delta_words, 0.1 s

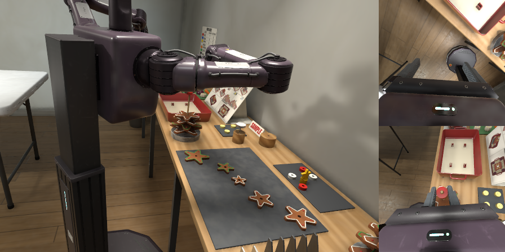R 34 314 1132, -30 71 64, 91 0 42, 28. L -253 301 1361, 0 100 0, 72 0 -69, 110. Base. Camera 555, 4 40 91, 100 -10 0

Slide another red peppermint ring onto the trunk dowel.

R down 41 near 1 close 4 L right 0 B500500500
